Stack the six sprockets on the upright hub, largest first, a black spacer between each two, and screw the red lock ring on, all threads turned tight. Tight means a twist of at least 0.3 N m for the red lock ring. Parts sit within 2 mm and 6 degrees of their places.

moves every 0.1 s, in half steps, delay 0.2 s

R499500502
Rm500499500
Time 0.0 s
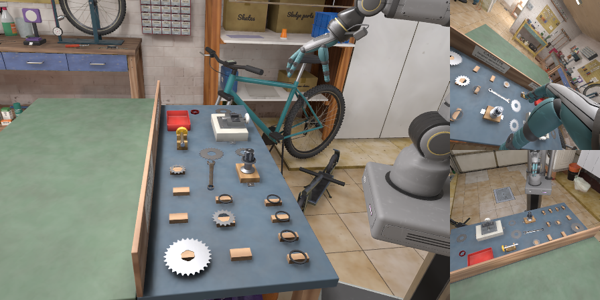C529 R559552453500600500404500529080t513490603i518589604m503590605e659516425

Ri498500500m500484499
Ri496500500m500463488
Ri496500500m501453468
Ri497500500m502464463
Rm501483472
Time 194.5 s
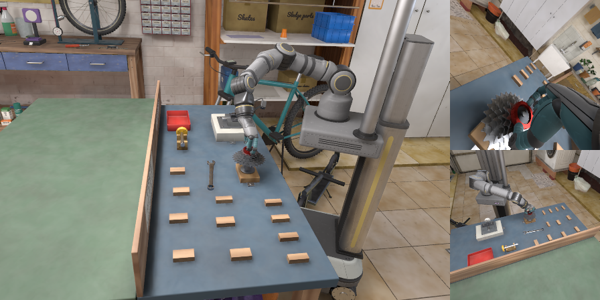C529 R526620467500600500527500404022t513515590i513563591m505537553e560563556

R503500503500488500500
hold
hold
hold
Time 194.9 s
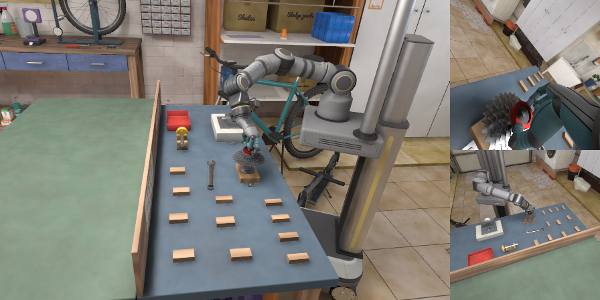C529 R526620467500600500539500408022t513515590i513563591m505537553e559566554

R501500502500520500500
R501498502500540500500
R501498502500556500500
R501498502500562500500
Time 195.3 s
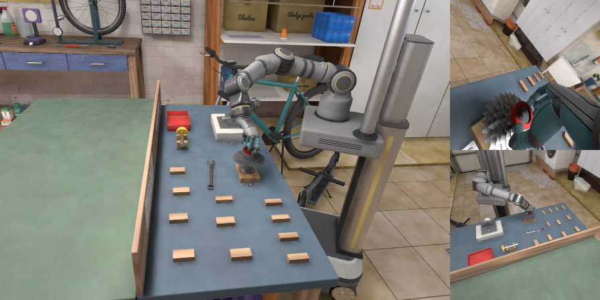C529 R527620467500600500532500405022t513515590i514563591m505537553e559564555

R501498502498566499500
R501498502498566499500e526436516
R501498502498566499500
R501498502500566500500
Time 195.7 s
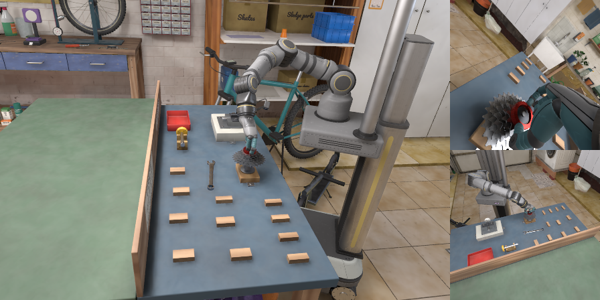C529 R527620467500600500499500400022t513515591i514563591m505537553e562555559

R501500502500566500500
R501500502500566500500
R501500502499566502500
R501500502499566502500
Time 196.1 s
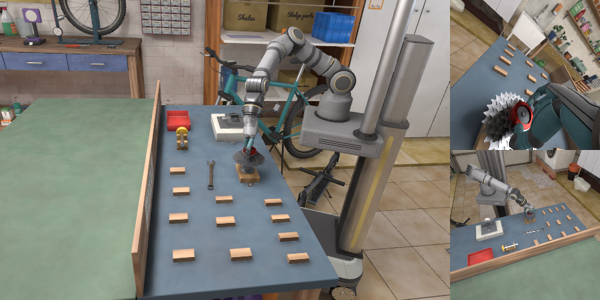C529 R527620467501600500465500406022t512515591i514563591m505537553e569544556

R501500502499566502500
R501500504500566500500
R501498504500566500500
R501498504500566500500
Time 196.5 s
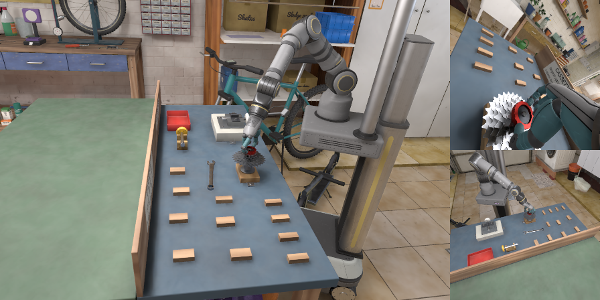C529 R527620467500600500435500424022t512515590i513563591m505537553e580532544

R501498502500566500500e559482430
R501496502499568502500
R501496502499568502500
R501496502499568502500
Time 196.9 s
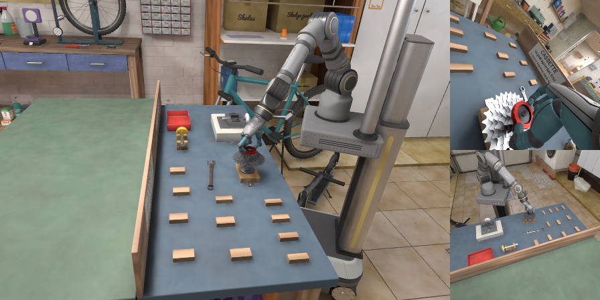C529 R527620467501600500413501450022t513515590i514564591m505537553e589529533

R501498502499566502500
R501498502501566502500
R501498502501566502500
R501498502502566501500
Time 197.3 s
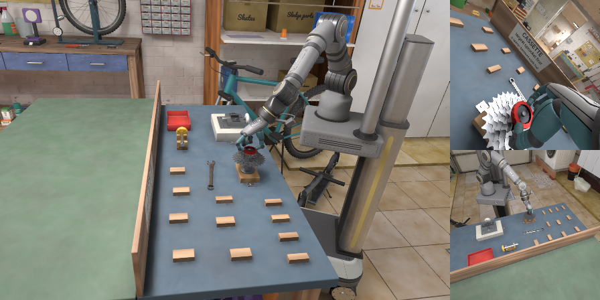C529 R527620468500600499401500483022t513516591i514564591m505537553e594530526

R501498502500566500500
R502498501500562500500
R502498501500546500500
hold
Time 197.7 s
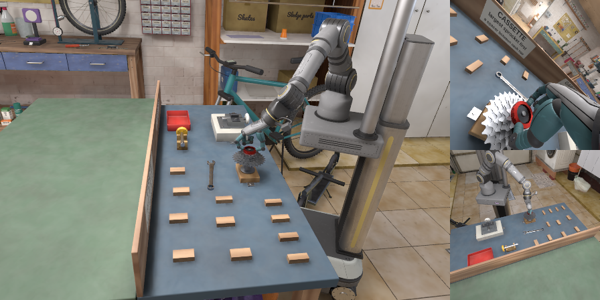C529 R527620468500600499402500518022t513515591i514563591m505537553e594533520

hold
hold
R501498502
hold
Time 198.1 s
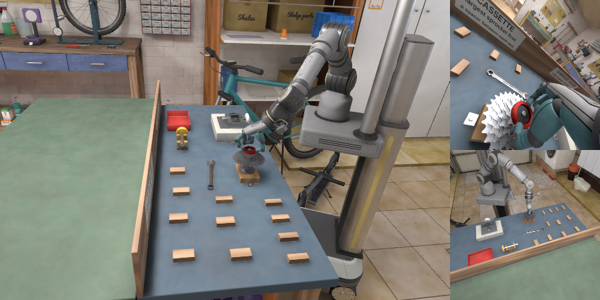C529 R527620468500600499404500529022t513515591i514563592m505537553e594535519

Rt502509498i501490497
R501496502t500503499i500496499
R501492502t500499500i500501500
R502482501t499498500
R500472500500494500500t499498500i500502500
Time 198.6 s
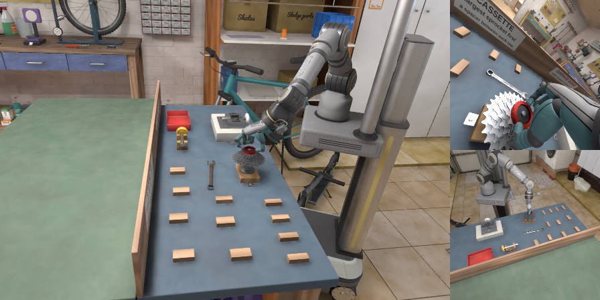C529 R527620468500600499404500529023t514515591i513564592m505537553e594535519

R500474500500460500500t499497500i500502500
R498482501500418500500t499494501i499506501m500499503
R499492502500384500500t500490507i500511508m500500505
R501498502500368500500t500488512i499514513m500500505
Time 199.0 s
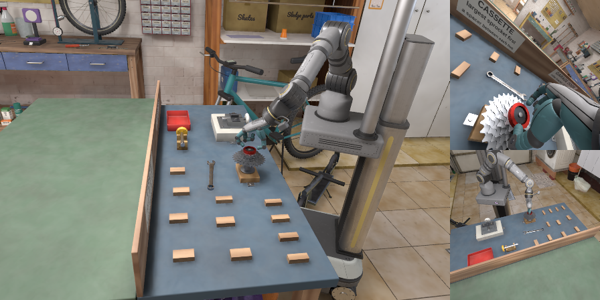C529 R527617467500600500402500520027t513512591i513566592m505537553e595532522

R503500503500364500500t501489512i500508511m500500505
R501502502500364500500t501494507m500500504
R499500502498364499500i501501501m500500503e383544640
R496496499496362501500t499499500m500500502
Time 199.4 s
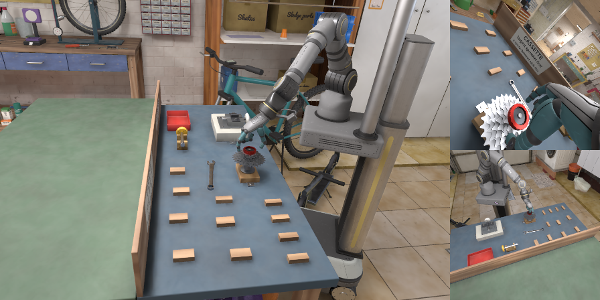C529 R528617467502600501411502455047t513499603i512581605m505537559e590528535

R494484500492360500500t499499500
R489476501490358499500
R488476505490358499500
R492486506492360498500
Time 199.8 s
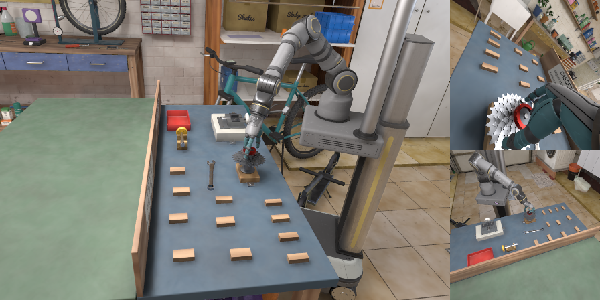C529 R528618467501600504464504407049t513497604i513582605m505537562e569543555

R498496514494390498500
R507504519
R506510521496468499500
R503514518
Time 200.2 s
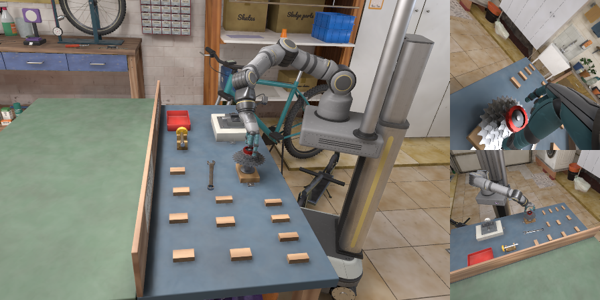C529 R527616467500600501531501405050t512497604i513582605m505537562e560561555

R497512516
R494508515
R492502512
hold
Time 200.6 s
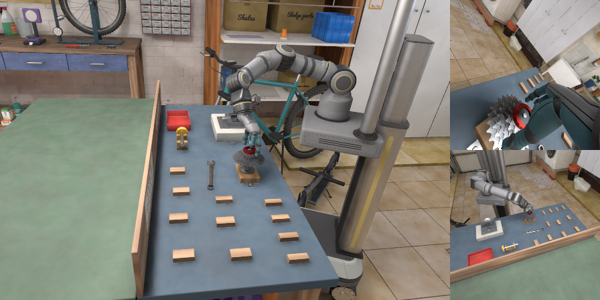C529 R527618470500600500539500408050t512497604i513582605m505537562e560563557

R495498503
R496498501i499499501
Ri499498501
hold
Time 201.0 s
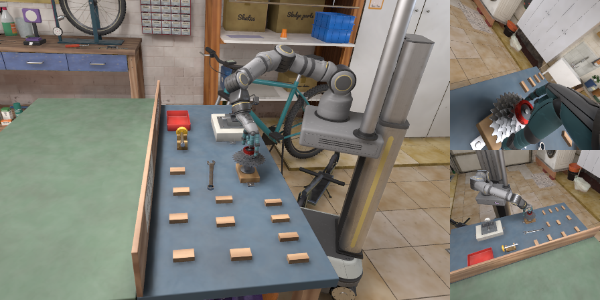C529 R526618471500600500539500408050t512497604i513583605m505537562e560563556

R501498498
R504498493i500497500
R504494493
R503488497i500498500
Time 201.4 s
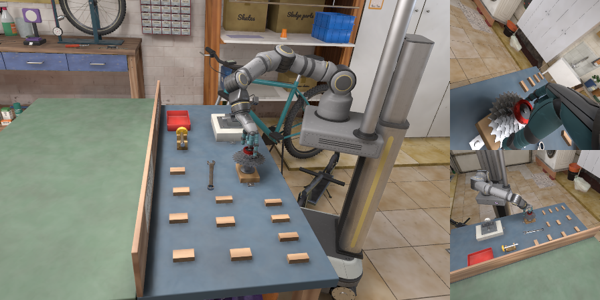C529 R526618470500600500539500408050t512497605i512583605m505537562e560563556

R502486501i500501500
hold
hold
hold
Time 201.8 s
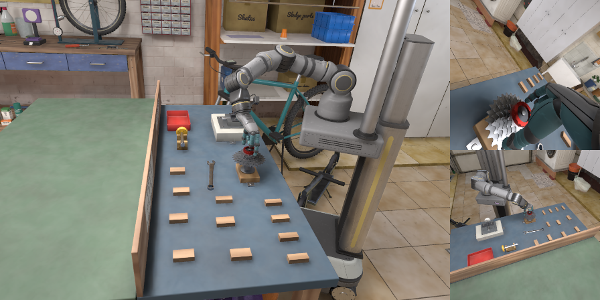C529 R527617470500600500539500408049t513497605i512581605m505537562e560562555

R499498502
hold
R501498502
R513498512
R527498527
R530498547
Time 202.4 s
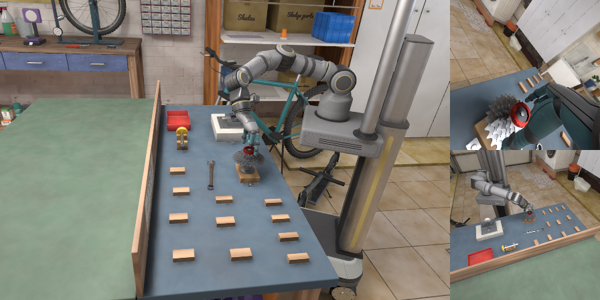C529 R527617470500600500539500408049t513497604i512582605m505537562e560562556

R523500561e510486564
R507500552e507498548
R492502533
R487500509
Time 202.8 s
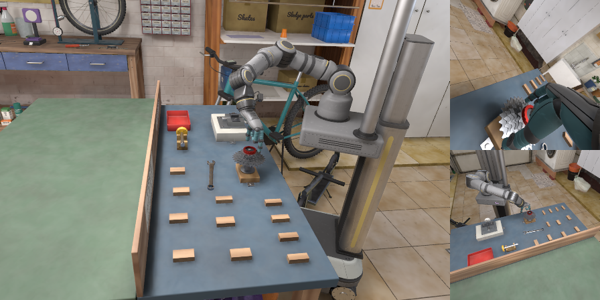C529 R530617477500600500539500408049t513497604i512582605m505537562e561560564

R486500490
R490498478
R491498474
R485498473
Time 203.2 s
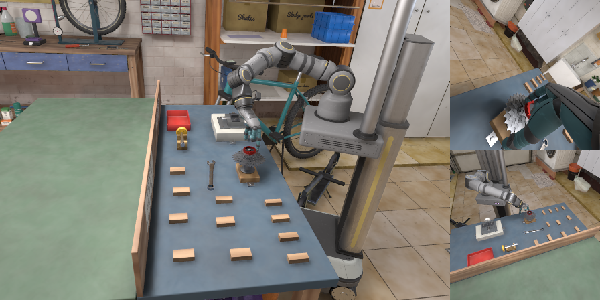C529 R529617477501600500539500408049t513497604i513581606m505537562e561561563

R480500475i498502499
R475500480
R471500485
R469498491
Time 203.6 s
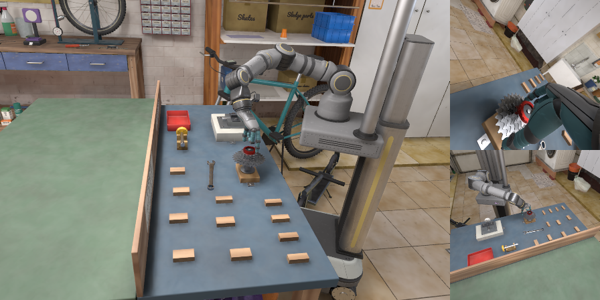C529 R527617473501600500539500408050t513497604i514583605m505537562e560563558

R467498498
R469498505i498497501
R469498512i498496501
R474500517i499494502
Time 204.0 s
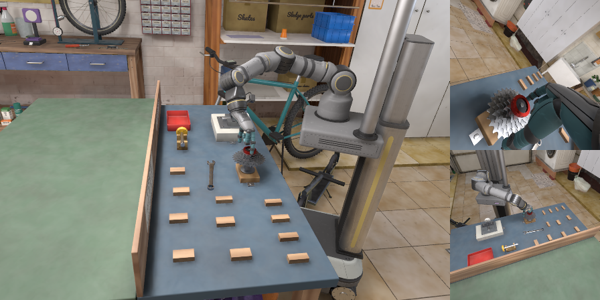C529 R522617472501600500539499408051t513497604i512586604m505537562e559565554

R477500522
R476498524i501493502
R477496522i502493501
R481494507i502492501
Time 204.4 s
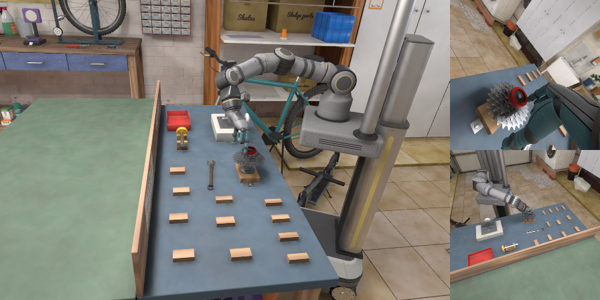C529 R518617474500600500539499408051t512497605i510585605m505537562e559566554

R490492484i502495501
R510492466i501502500
R532494457i500504500
R551496469i500504499
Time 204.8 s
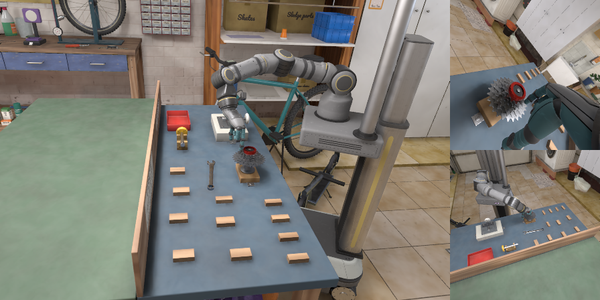C529 R516616473501600500539500408048t513497604i513578606m505537562e559566551

R563500485
R552502499
R535502502
R518502503
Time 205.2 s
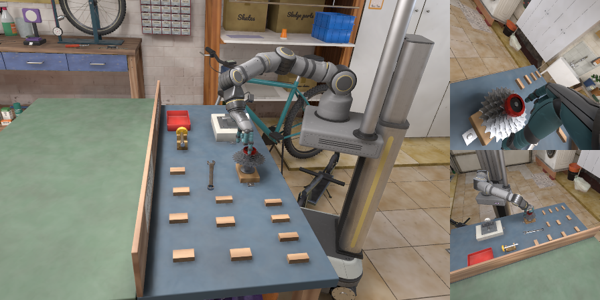C529 R524616469500600500539500408049t513497604i513582605m505537562e560563553

hold
hold
hold
R499498498
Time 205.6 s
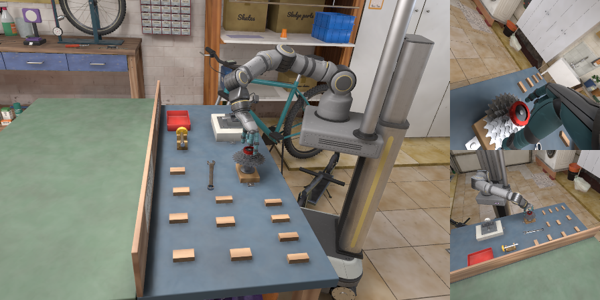C529 R526616470500600500539500408050t513497604i513582605m505537562e560562555

R496500493
R495506494
R496512501
R495510511
R495506515
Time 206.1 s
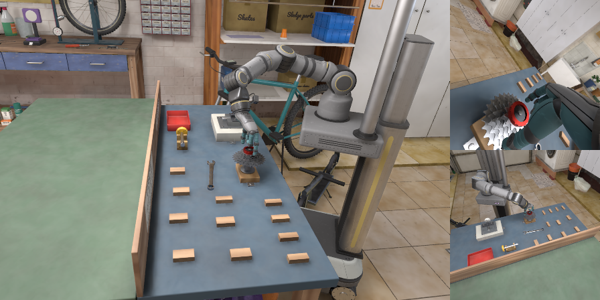C529 R526617469500600500539500408050t513497604i513582605m505537562e560563554

R500502515
R505500512e498504514
R510500509
R510500509
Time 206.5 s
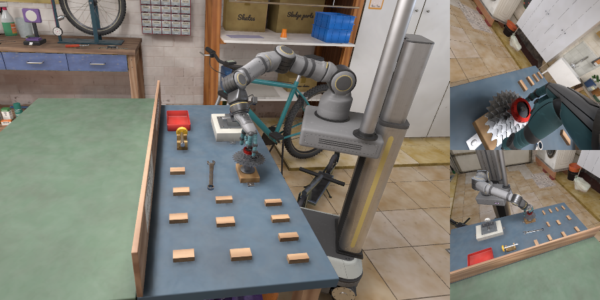C529 R525618470500600500539499408050t513497604i513583605m505537562e560563555

R508498507i500498501
hold
R507498498i501496501
R506496493
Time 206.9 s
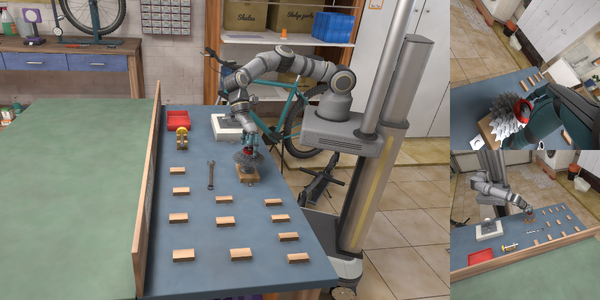C529 R526618471500600500539499408051t512497604i512584605m505537562e560563557

R506492493
R503488497i501497501
R502488501i500499500
Ri500501500
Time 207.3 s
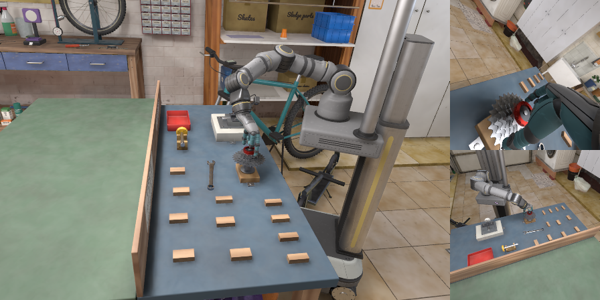C529 R527618470500600500539500408049t512497605i513581605m505537562e560563556

hold
Ri500502500
hold
hold
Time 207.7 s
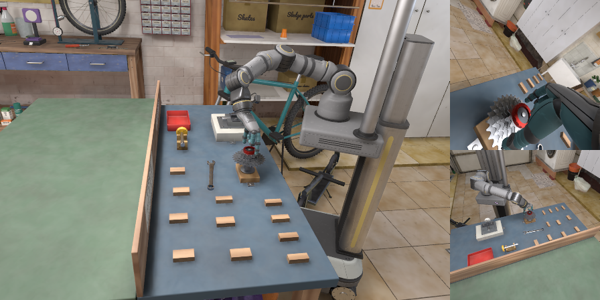C529 R527617470500600500539500408050t513497604i513582606m505537562e560563556

R494502498
R489506495
R489510497
R491510502
R492506512
R495502517
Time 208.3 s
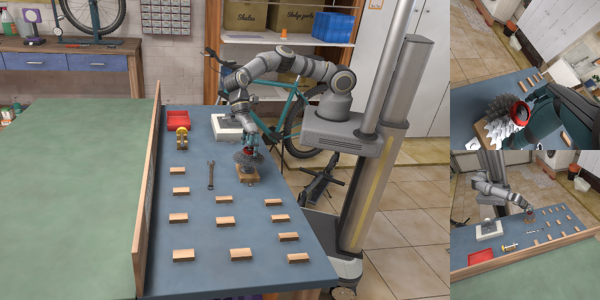C529 R526618469501600500539500408050t513497604i513582606m505537562e559564555

R497500518
hold
R502498509i500497500
Ri500495501
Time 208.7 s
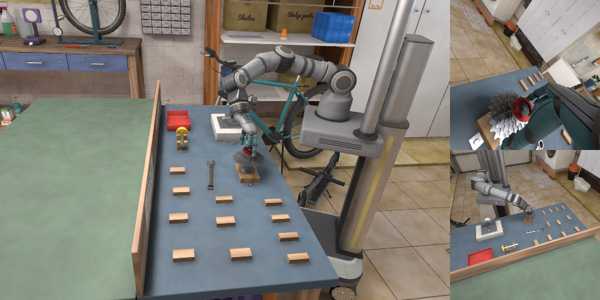C529 R525618471500600499539499408052t513497604i513586605m505537562e559564556

R505498506i500494501
R505500506i501493501
Ri501492501
R503500505
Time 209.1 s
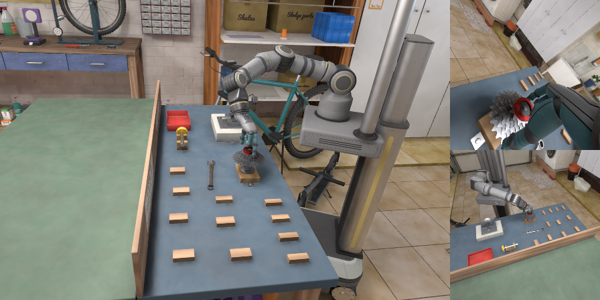C529 R525618472500600499539499408051t512497605i512585604m505537562e560563557

Ri501494502
Ri501494502
hold
hold
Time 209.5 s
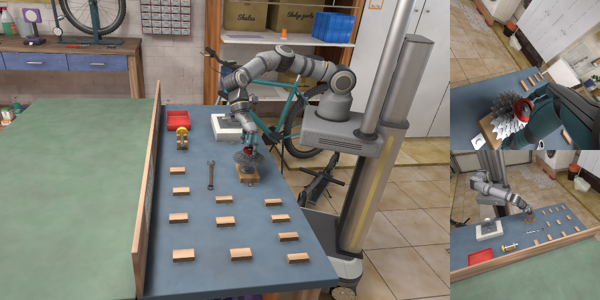C529 R526618472500600499539499408050t513497604i512582605m505537562e560563557

R502498499i502494501
R504494493
R502498488
R498502487
R496508493i501498501
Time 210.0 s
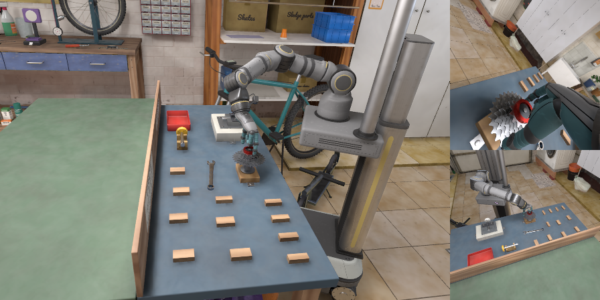C529 R526618471500600499538499408048t513497604i513579606m505537562e560563556

R496508501i500501500
R496508507
R497508511i499502500
R498508512i499502500
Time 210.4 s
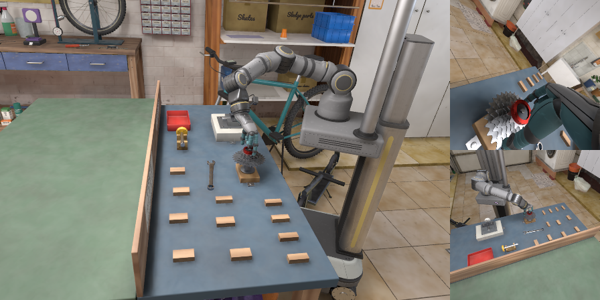C529 R525618470501600499539499408048t513497604i514578606m505537562e559564555

Ri499502500
R502506507
R505506506
R507506504i500499500
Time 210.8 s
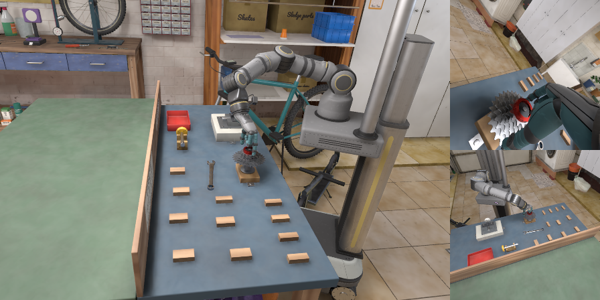C529 R525618471501600499539498408050t513497604i512583606m505537562e559564556

R507506504
Ri501498500
hold
hold
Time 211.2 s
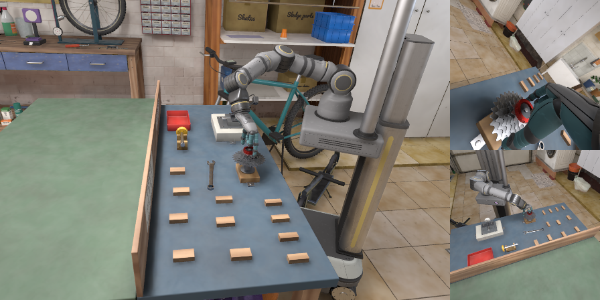C529 R526618471501600499539498408050t512497605i511583605m505537562e560563557

Ri502497501
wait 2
R501498496i502497501
R503494490
R501496484i502497501
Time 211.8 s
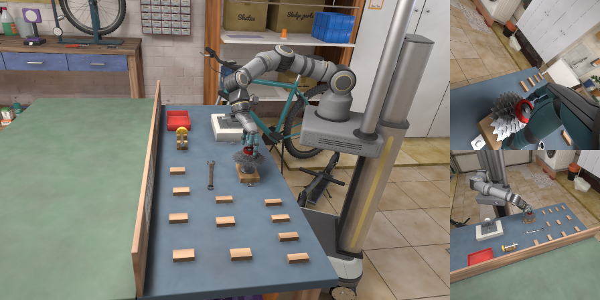C529 R526618471501600499538498408050t512497605i512583605m505537562e560563557

R497502480i502498501
R494506486
R490508493i500501500
R492504500i499502499
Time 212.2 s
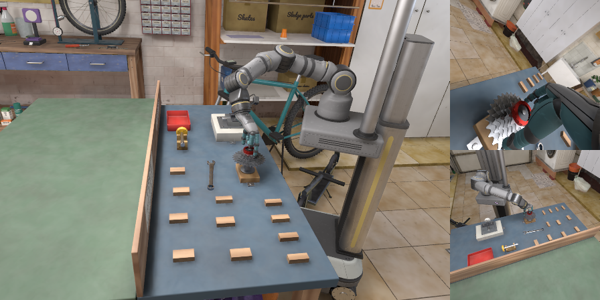C529 R526618469501600500539499408048t512497605i514580606m505537562e560564554

R493502504
R496500507
R497500510i499501500
R498498512
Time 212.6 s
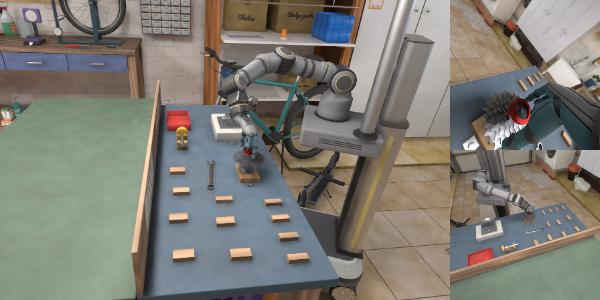C529 R525619468500600500539500408049t513497604i513581605m505537562e559565553

R498498514
R497498516
R497500516i500498500
Ri500496501
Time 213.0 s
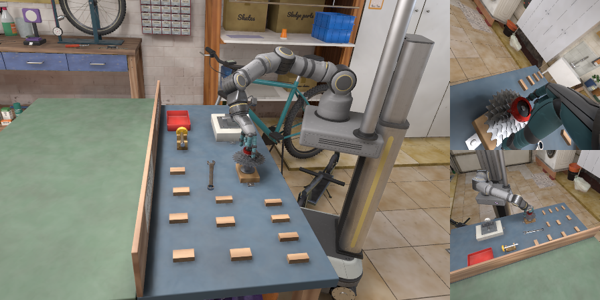C529 R524619470500600500539499408051t513497604i512584605m505537562e559564555

hold
Ri501493502
Ri501491502
Ri501491502
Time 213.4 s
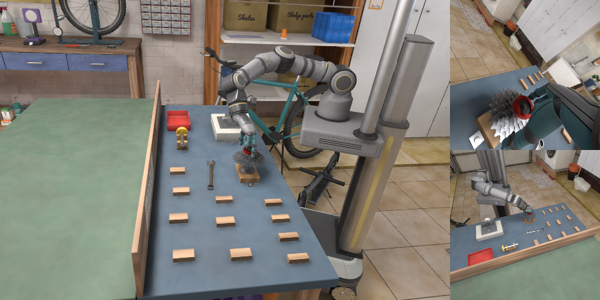C529 R524619471500600499539499408052t512497605i512587604m505537562e559564556

Ri501490502
Ri501489502
R498498508i501489502
R498498512i501488502
hold
R502500513i501487502
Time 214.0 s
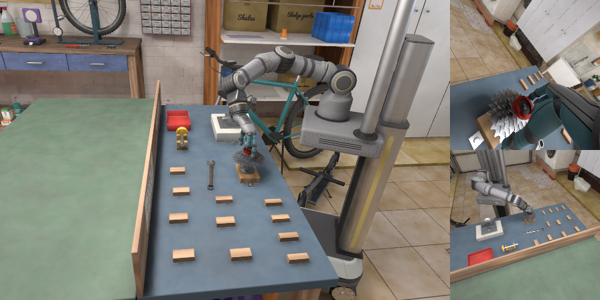C529 R524619471500600499539499408051t512497605i512586604m505537562e559564556

R503500511i501485503
R505502510
R503502509i502483503
Ri502482503
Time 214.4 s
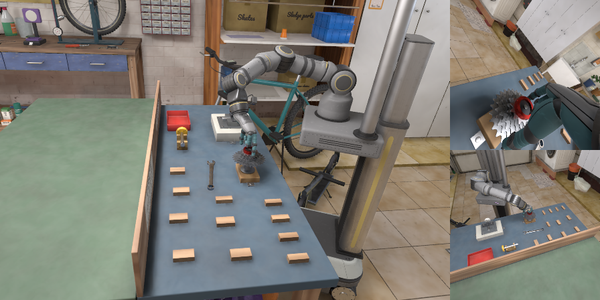C529 R525619472500600499538499408052t513497605i512586604m505537562e560564557

hold
Ri502481503
Ri503481502
Ri503481502
